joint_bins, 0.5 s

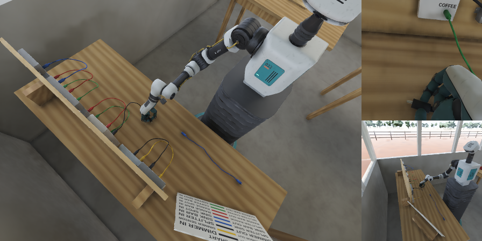R joints -5 29 98 33 -48 34, 459 -348 19, 17 42 -89, 92 -38 -1, 2, tips 18 35 106, 18 58 108, 7 44 63, -10 41 57, -22 41 52. Torso joints 427. Base. Camera 705 -25 1009, -35 -18 -92, -66 75 11

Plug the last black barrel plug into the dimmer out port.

148 112 152 82 72 192 0 128 127 129 128 128 128 128 128 128 128 129 127 128 128 128 128 128 128 128
